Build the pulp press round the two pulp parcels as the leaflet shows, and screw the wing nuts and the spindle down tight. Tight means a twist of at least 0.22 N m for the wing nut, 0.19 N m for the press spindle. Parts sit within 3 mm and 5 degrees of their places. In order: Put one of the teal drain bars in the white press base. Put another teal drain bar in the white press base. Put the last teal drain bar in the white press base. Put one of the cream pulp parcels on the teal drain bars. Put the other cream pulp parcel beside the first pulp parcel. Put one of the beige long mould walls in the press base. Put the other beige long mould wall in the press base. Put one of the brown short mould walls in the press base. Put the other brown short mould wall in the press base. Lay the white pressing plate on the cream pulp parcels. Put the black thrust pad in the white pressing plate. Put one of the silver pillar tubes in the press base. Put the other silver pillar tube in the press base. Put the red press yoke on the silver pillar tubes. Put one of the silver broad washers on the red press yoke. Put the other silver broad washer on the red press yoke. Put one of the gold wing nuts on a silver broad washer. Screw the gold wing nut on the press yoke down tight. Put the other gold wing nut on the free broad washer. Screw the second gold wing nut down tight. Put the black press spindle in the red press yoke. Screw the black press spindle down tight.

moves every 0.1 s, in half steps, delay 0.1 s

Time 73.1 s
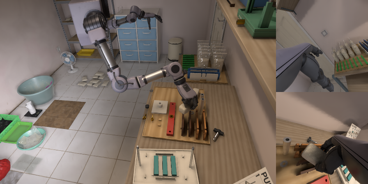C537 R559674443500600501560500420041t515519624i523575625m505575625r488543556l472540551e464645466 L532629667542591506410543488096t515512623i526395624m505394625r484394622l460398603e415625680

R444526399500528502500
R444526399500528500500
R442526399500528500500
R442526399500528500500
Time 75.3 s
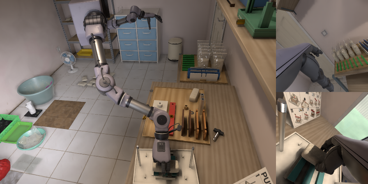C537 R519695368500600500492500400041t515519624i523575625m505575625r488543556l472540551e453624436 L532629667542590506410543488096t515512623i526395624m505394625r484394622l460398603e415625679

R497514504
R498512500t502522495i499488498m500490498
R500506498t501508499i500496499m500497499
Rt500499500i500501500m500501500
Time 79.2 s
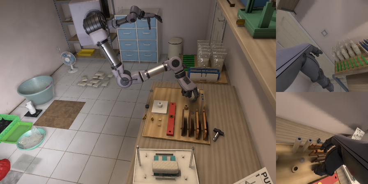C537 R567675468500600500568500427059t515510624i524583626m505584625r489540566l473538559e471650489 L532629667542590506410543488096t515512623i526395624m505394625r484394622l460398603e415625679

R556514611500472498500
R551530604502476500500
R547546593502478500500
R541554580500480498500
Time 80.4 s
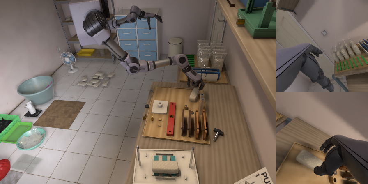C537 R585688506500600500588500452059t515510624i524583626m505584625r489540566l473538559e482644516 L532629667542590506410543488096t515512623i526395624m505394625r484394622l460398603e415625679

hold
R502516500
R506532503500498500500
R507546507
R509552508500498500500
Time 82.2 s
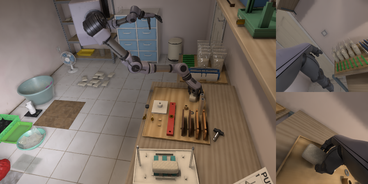C537 R587705508500600501588500453046t515516624i523577626m505577625r489540566l473538559e485642516 L532629667542590506410543488096t515512623i526395624m505394625r484394622l460398603e415625679

Rt501510499i500495499m500495499r500500499l500500499
Rt502521495i499490498m500491497r500500497l500500497
Rt503529492i499486497m500487496
Rr500500497
Rt502528493i499484497m500486496r500500497l500500498
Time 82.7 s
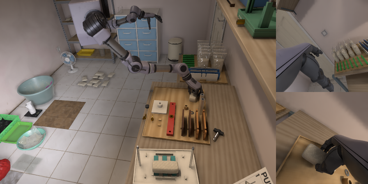C537 R587705508500600501588501453041t515519624i523575625m505575625r489540563l473538557e486642516 L532629667542590506410543488096t515512623i526395624m505394625r484394622l460398603e415625679

Rl500500498
Rt502526493i499485497r500500497l500500498
R500496498t503526494i499486498m500487497r500501497l500501498
R498478498t503528492i499485497l500501498
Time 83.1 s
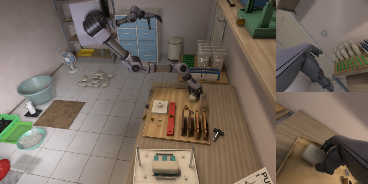C537 R587705508500600501588500453041t514519624i523575625m505575625r489540560l473538554e486642516 L532629667542590506410543488096t515512623i526395624m505394625r484394622l460398603e415625679

R495454491498502500500m500486496r500501497l500501498
R484432475498506498500r500501498l500501498
R471416455497512495500
R456416434495518495500r500501499
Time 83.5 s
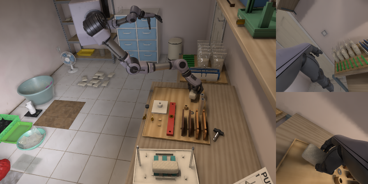C537 R585695504501600500587499450041t515519624i523575626m505575625r488542557l472539552e482644515 L532629667542590506410543488096t515512623i526395624m505394625r484394622l460398603e415625680

R449422420495522495500
R442452411495524495500
R434476400493528495500
R431494395490530496500
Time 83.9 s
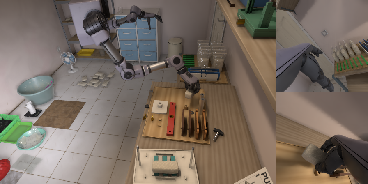C537 R574682487506600496577493437041t515519624i523575626m505575625r488543556l472540551e473650508 L532629667542590506410543488096t515512623i526395624m505394625r484394622l460398603e415625680

R432498397489530496500
R432498397489530494500
R433500395491530494500
R433500395491528494500
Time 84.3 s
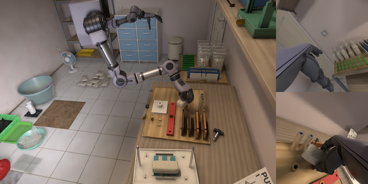C537 R560681464508599487561485422041t515519624i523575626m505575625r488543556l472540551e462653493 L532629667542591506410543488096t515512623i526395624m505394625r484394622l460398603e415625680

R433498395491530494500
R432500399490530496500
R432500399490528496500
R436498402491526494500
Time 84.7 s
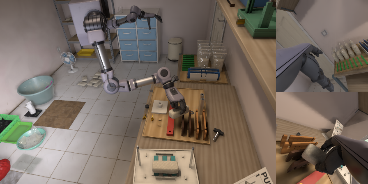C537 R546682442508598479543478412041t515519624i523575626m505575625r488543556l472540551e451652475 L532629667542590506410543488096t515512623i526395624m505394625r484394622l460398603e415625680

R442498411491524494500
R458500434492520497500
R471500455494514499500
R486500477498508500500
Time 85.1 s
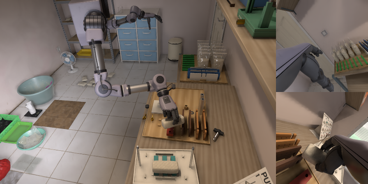C537 R535681425508596473527472408041t515519624i523575626m505575625r488543556l472540551e442646460 L532629667542591506410543488096t515512623i526395624m505394625r484394622l460398603e415625680

hold
hold
hold
B503499496
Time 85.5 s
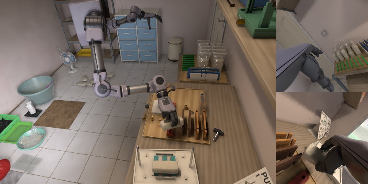C537 R534682423508596472525471408041t515519624i523575626m505575625r488543556l472540551e441644458 L532629667542590506410543488096t515512623i526395624m505394625r484394622l460398603e415625679

B512497484
B526495466
B539492450
R509494497 B547489440
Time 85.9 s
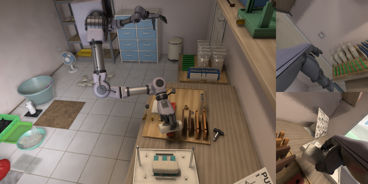C537 R531682415506596472519471406041t514519624i523575626m505575625r488543556l472540551e442644456 L546629659542590503410543494096t515512623i526395624m505394625r484394622l460398603e426625679

B552487433
B553487431
B549489436
B539491449
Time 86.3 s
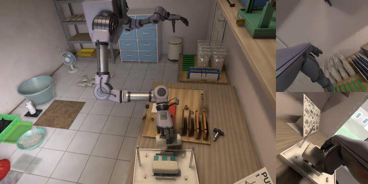C537 R525681393501596471500471404041t514519624i523575626m505575625r488543556l472540551e444644451 L586629630542590495410543512096t515512623i526395624m505394625r484394622l460398603e471625673

B528494464
B515497481
hold
hold
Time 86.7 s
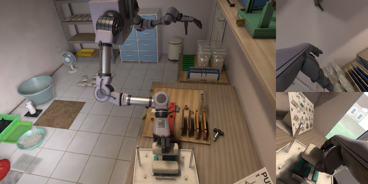C537 R520681383498596471492471405041t515519624i523575626m505575625r488543556l472540551e445644448 L603629613542590491412543520096t515512623i526395624m505394625r484394622l460398603e497625665

hold
hold
hold
hold
